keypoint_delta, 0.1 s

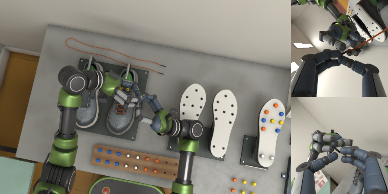R -45 1107 139, -73 -22 65, 41 62 67, 5, tips 0 -11 130, 12 10 131, -12 10 130. L -30 1082 137, 88 19 -44, 19 70 68, 0, tips 0 5 128, 12 -5 131, -12 -3 130. Base. Camera 1452, -1 99 13, 100 1 0

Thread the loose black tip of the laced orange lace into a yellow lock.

R499499501502502503499497497t500502500i500497500m500498500 L500500500t500499499i500502498m500503499 B500500500
